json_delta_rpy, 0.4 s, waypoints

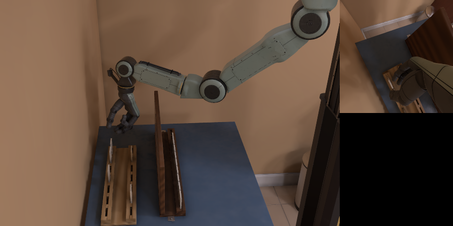R 747 -172 135, 59 35 -73, -66 -30 -69, 27, tips 19 33 148, 31 79 150, 8 79 150, -14 48 80. Camera 616 1314 1060, -6 -86 -50, -100 6 0

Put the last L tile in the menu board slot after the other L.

{"arm": {"position": {"x": 10.9, "y": 11.4, "z": -31.6}, "rotation": {"roll": -2.6, "pitch": 9.0, "yaw": -26.7}, "index": {"index_x": 0.0, "index_y": -1.0, "index_z": 0.0}, "middle": {"middle_x": 0.0, "middle_y": -1.0, "middle_z": 0.0}, "ring": {"ring_x": 0.0, "ring_y": 0.0, "ring_z": 0.1}}}
